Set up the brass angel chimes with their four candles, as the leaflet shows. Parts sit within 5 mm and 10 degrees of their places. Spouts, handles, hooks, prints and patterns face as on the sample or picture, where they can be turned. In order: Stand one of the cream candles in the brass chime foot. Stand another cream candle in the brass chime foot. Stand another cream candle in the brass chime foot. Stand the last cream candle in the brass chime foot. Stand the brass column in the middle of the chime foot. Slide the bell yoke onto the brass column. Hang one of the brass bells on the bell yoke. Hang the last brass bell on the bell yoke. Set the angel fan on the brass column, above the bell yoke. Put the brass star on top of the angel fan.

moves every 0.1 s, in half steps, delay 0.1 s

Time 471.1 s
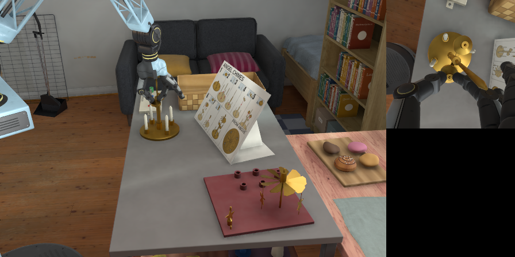C529 R458657603504599517596492527010t500480675i530603673m500514678r470603672e417504523

R499508496
hold
hold
hold
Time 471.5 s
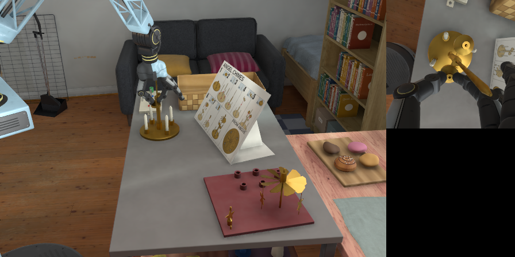C529 R458658602504599517596492527010t500480675i530603673m500514678r470603672e418504523

R500500500
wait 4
R500500500500502500500t500502499m500497499
Rt500501500m500499500
R498500500500502500500t500499500m500501500
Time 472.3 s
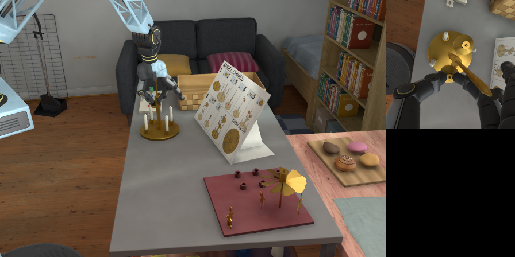C529 R458658602504599516596492526011t500480675i530603673m500514678r470603672e417504523

hold
Rt500499500m500501500
Rt500498500m500501500
Rt500495500m500505500
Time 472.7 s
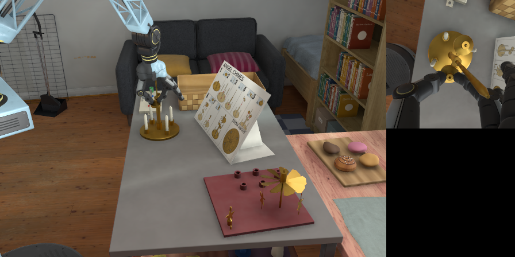C529 R458658602504599516596492526014t500479675i530603673m500516678r470603672e417504523

R500496500t500493500i500511493m500509500r500511494
R500484500t500495500i500516489r500515490
R500472500500498500500t500498500i500516489m500504500r500514490
R500466500i500512491r500505496
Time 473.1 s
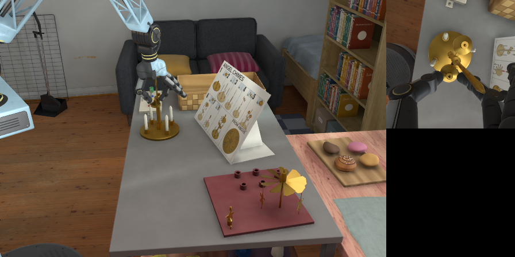C529 R458655602504599516596492526027t500473676i530614665m500524678r470614666e416503523

R500468500t500501500r500505496
R500480500i500504497r500505496
Ri500502498r500505496
Rr500505496
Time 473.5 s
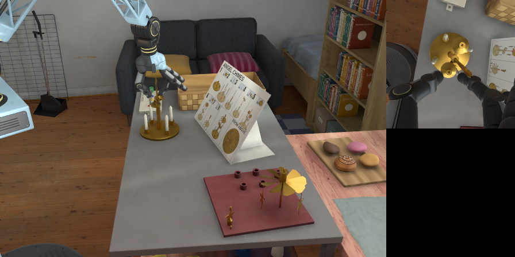C529 R458650602504599516596492527027t500474676i530624657m500524678r470618663e414501521

Ri500502498r500505495
Rr500504496
Rr500504496
R505494495t500496500m500504500
R514486486t500493500m500507500
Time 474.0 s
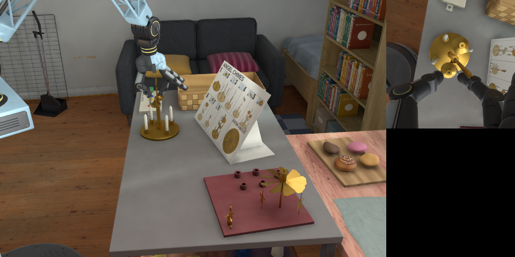C529 R458650602504599516596492527027t500474676i530623659m500524678r470620661e414501521

R529482465498500498500t500490500m500510500
R548486440498502498500t500489500m500510500
R564494424498502500500e511510448
R573500417498504500500m500504500e518516445
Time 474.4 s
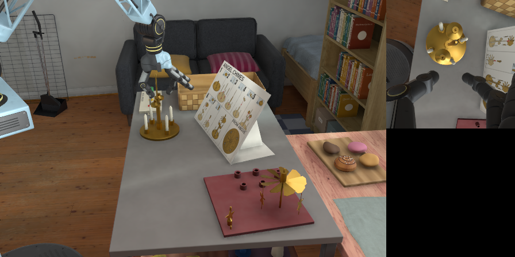C529 R465647593505599515596491526049t500463676i530623659m500535678r470621661e413500516

R572504415496504499500e517518449
R573504417
R570504415496502499500
R574504412
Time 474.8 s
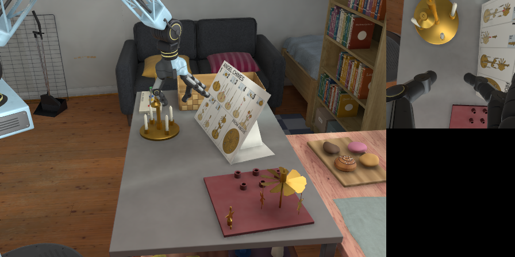C529 R481648575505599513597492524054t500460676i530623659m500537678r470621661e416504504

R572504415496502499500
R572504415496504499500e518526457
R572504415
R572506415498504498500
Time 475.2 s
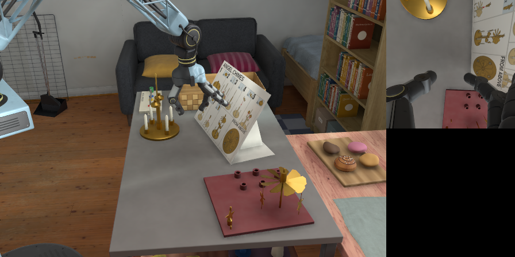C529 R497648556506599511597492522054t500460676i530623659m500537678r470621661e420509495

R574504414496504499500
R572504415e519534465
R572504415498502498500e519536463
R572504413496504499500e519538467
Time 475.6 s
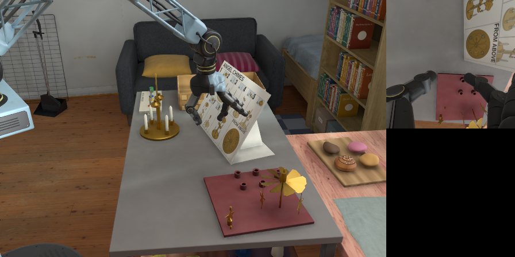C529 R513649537506599509598492521054t500460676i530623658m500537678r470621661e424516486

R572504415
R572506415496502499500
R572506413496502499500
R573504417495504497500e525546476
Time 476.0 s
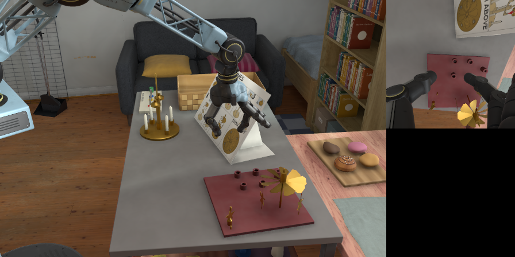C529 R528650518506600506598493519054t500460676i530623658m500537678r470621661e429525479

R573504417
R572504413498502498500
R572504413496502499500
R572504415496504499500
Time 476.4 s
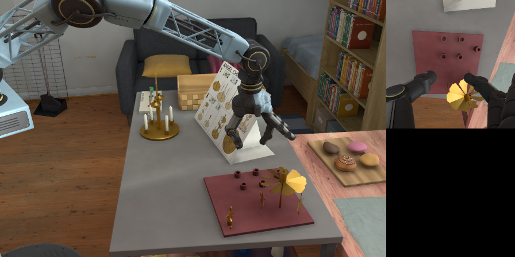C529 R544651500506600504598493517054t500460676i530623658m500537678r470621661e435536474

R571504417496504499500e530572496
R567506421495502497500e534576499
R557506435495502497500
R542502455
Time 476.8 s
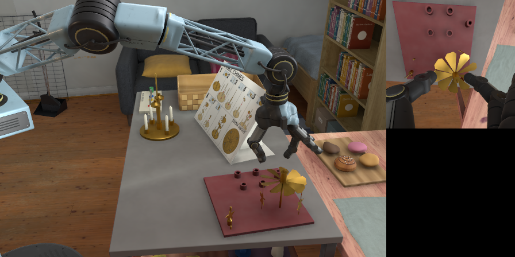C529 R559652482507600502599493516054t500460676i530623658m500537678r470621661e442552474

R524500474
hold
hold
hold
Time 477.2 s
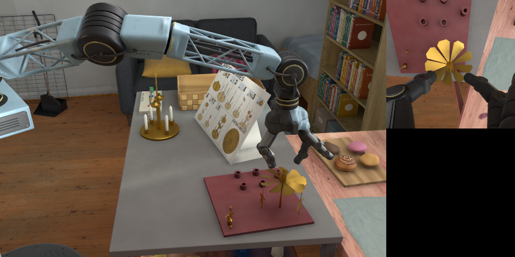C529 R563652477508600501599492515054t500460676i530623658m500537678r470621661e445560475

hold
R500512500t500503500i500502498m500496500r500504496
R502524502t500507500m500493500
R503538504t500510500m500490500
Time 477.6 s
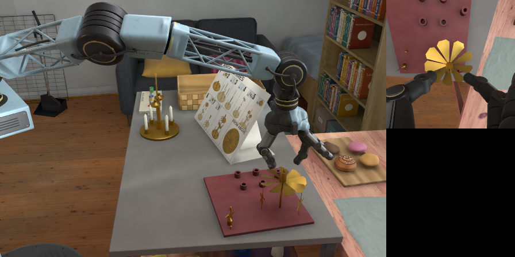C529 R563654477508600501599492515051t500461676i530623659m500535678r470620661e445560475

R500544502t500511500i500502498m500489500
R498542500t500512500m500488500
R500532500t500512500m500493500
R500516502t500505500m500494500
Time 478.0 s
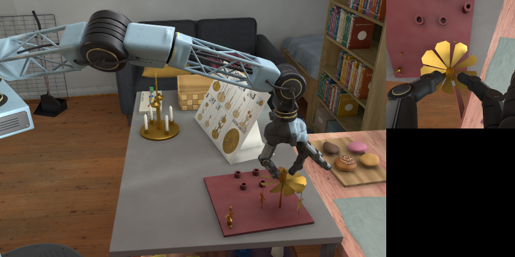C529 R564662477508600501599492515025t500474676i530622660m500522678r470620661e446564475

Rt500505500m500496500
Rt500502499m500495498r500504496
Rt500507498i500500499m500488496r500502498
Rt500511496i500496503m500482493r500498502
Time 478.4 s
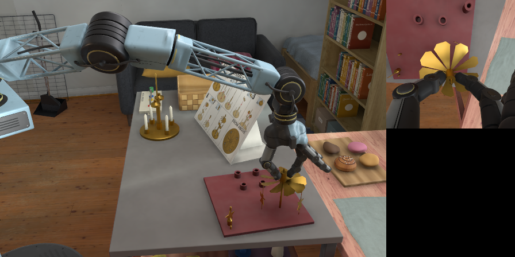C529 R564664478508600501599492515016t500479676i530622660m500518678r470619662e447565475

Rt500512496i500493506r500495504
Ri500494505m500485494r500494505
Rt500510497i500495503m500487495r500493505
Rt500508497i500496503m500488495
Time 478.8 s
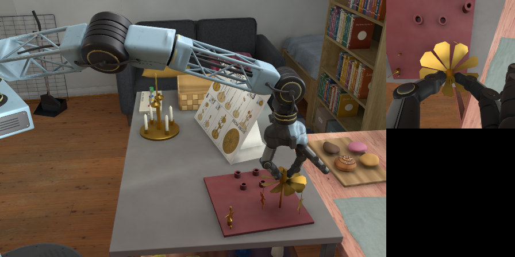C529 R564664478508600501599492515013t500480675i530612667m500516678r470614666e446565475

Ri500498501m500489496r500497502
R500496500t500507498m500490497
R500484500t500506498m500491497r500501499
R500470500i500497502
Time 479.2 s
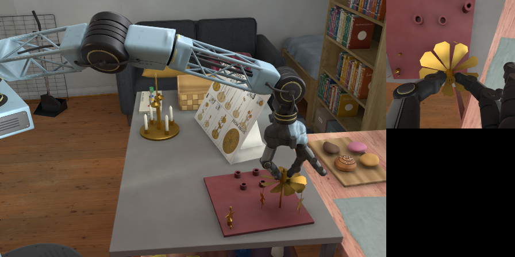C529 R564663478508600501599492515014t500480676i530608670m500517678r470606672e446565475

R500460500i500495503m500492497
R500454500t500505498
R500442500500504500500i500499501m500493497r500505496e494476501
R498428502500508500500i500499500r500506496e494472499
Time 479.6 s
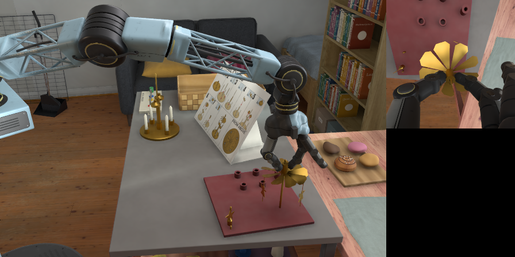C529 R564654478508600501599492515014t500480676i530604673m500517678r470603674e446561476

R491412505500512500500i500502499r500507495
R480406513500516502500i500503498m500492497
R457412526500518502500t500506498i500500499m500491497r500505497
R439430541500518500500i500500499m500490497
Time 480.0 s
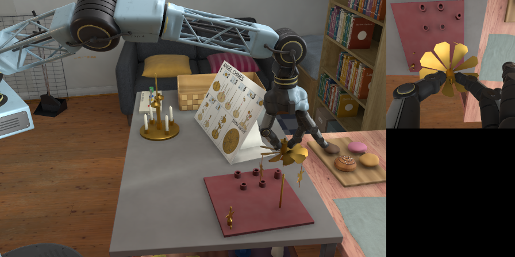C529 R561636480508600500600492505014t500480676i530606672m500517678r470604673e442551476

R422454550500518500500i500497501
R411474556500516502500i500493503
R407486558500514502500i500492504m500491497e442412503
R408488560500514502500t500505498i500493503m500492497e442420506
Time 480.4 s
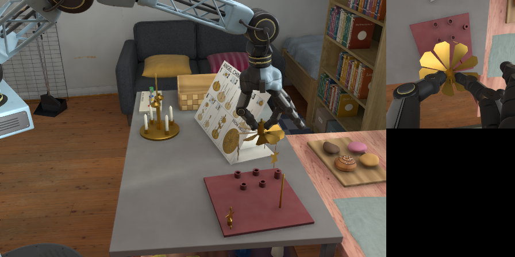C529 R544628491508600499599492492014t500480676i530600674m500517678r470608670e430528476

R408488560500514502500e446426516
R408488560500514502500i500499500m500493497e447430522
R408490560502514502500i500502499r500501499
R407488558502514502500i500503499
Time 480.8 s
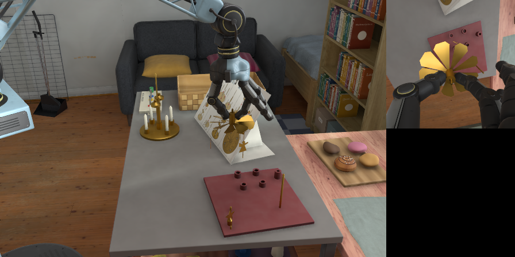C529 R524626503508600497598491481014t500480675i530595676m500517678r470608670e418511480

R407488558501514504500m500491497
R408488562501514504500t500506498i500499501m500490497e448448532
R410490564500514502500m500490496r500503498e448452532
R413490565500516502500i500497501e449454538
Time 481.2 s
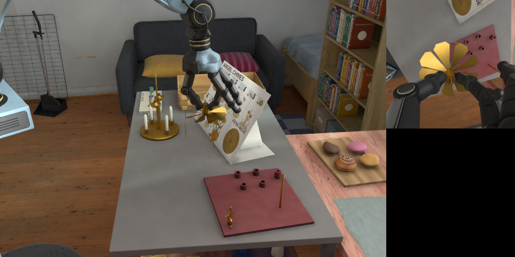C529 R504624516508600497595492471014t500480675i530597675m500517678r470605672e406498487

R420488574500516502500m500491497r500503498e456460543
R429488583500514502500
R440490590500514502500
R450490596500516502500
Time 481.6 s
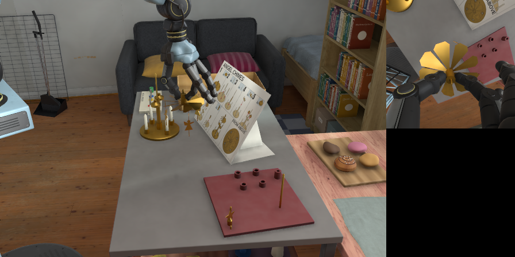C529 R487622532507600496591492460014t500480675i530595676m500517678r470605672e396489496

R458490601500514502500e490490544
R463490605502514502500e498496541
R465490602502514502500e500498542
R465490604500514500500e501498546
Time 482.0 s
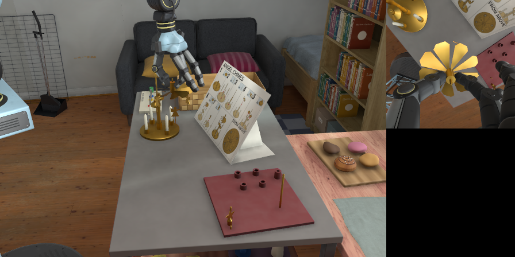C529 R478620554506600496586493450014t500480675i530595676m500517678r470605672e393486507

R465490604500514500500t500505498m500492497
R467490604500514502500
R467490604500514502500i500501500
R465490604502514500500e507506546
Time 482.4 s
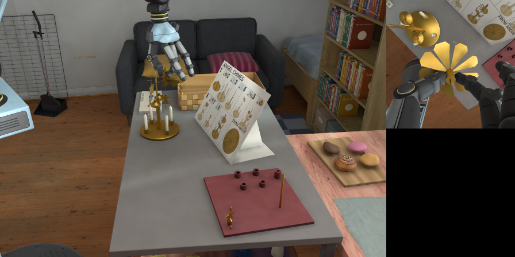C529 R471618576505600495580493441014t500480675i530595676m500517678r470605672e393486517

R463492605502514500500e506508544
R466492602502514500500e509510547
R468496600500514500500e509512549
R469500591500514500500e511514547
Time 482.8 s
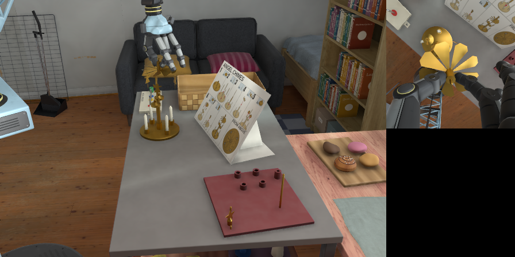C529 R463616599505600495573493432014t500480675i530596676m500517678r470605672e394487527

R475508566502512500500
R485516539502508500500
R494512517
R499504506
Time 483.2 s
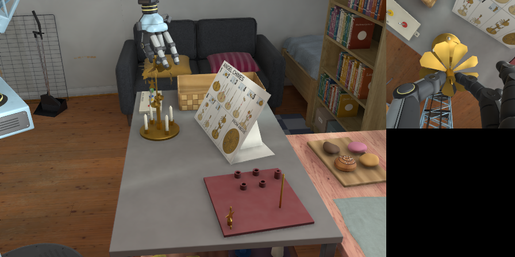C529 R459618611505600495568493427014t500480675i530596676m500517678r470605672e396490536

hold
hold
hold
hold
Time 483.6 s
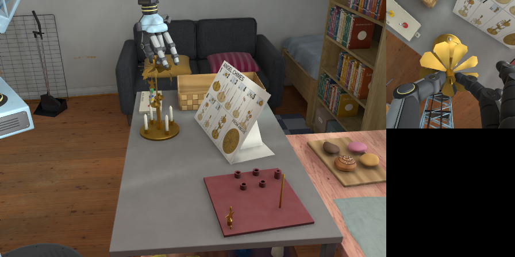C529 R459618612505600495568493427014t500480675i530596676m500517678r470605672e397490536

R500500498
hold
hold
hold
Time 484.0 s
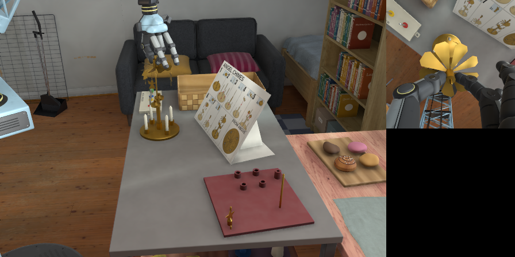C529 R459619612505600495568493427014t500480675i530596676m500517678r470605672e397490536

R500502498500502500500
R500506498
R498508498498500500500
R498510500498500498500
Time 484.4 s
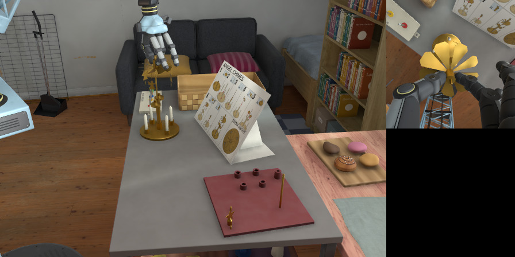C529 R459619611505600495567493426014t500480675i530596676m500517678r470605672e397490536

R498510500
R498510498500500498500
R498510498
R498510498
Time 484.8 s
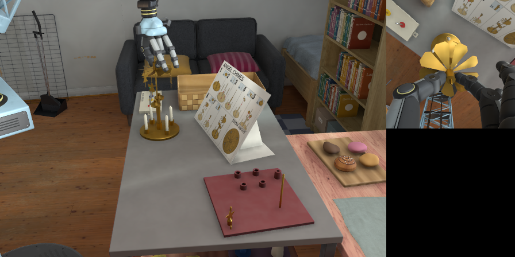C529 R459622611506600494567492427014t500480675i530596676m500517678r470605672e397491537

R498510500
R500512500500500498500
R500512500
R498510498
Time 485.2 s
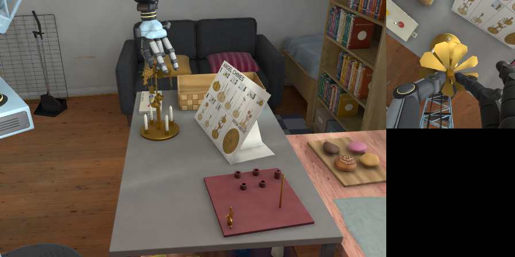C529 R458624611507600494567491427014t500480675i530596676m500517678r470605672e398491538

R500510498
R500510500
R500510500
R500510500
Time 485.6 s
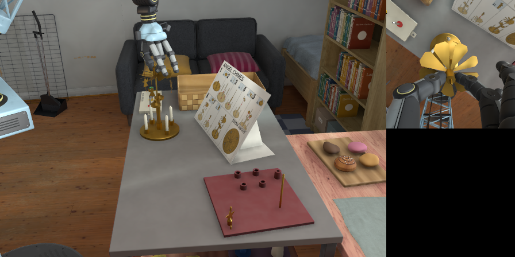C529 R458627611507600494567491427014t500480675i530596676m500517678r470605672e398492539

R500510500
R500510500
R500510500
R500510500
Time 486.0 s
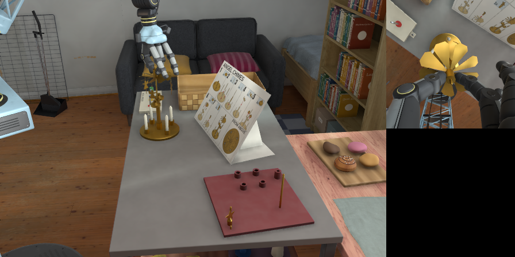C529 R458629611507600494567491427014t500480675i530596676m500517678r470605672e399493539

R500510500
R500510500
R500508500
hold
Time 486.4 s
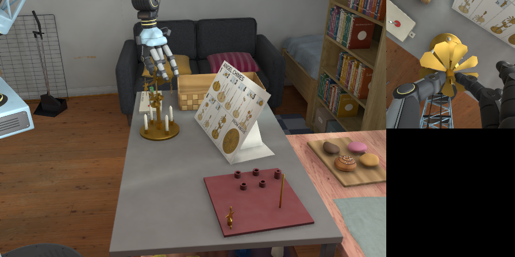C529 R458631611507600494567491427014t500480675i530596676m500517678r470605672e400494540

hold
R500500498500502500500i500499500r500502499
R500500500500504500500t500502499m500497499r500501499
R500500500t500499500i500501500m500501500r500499500
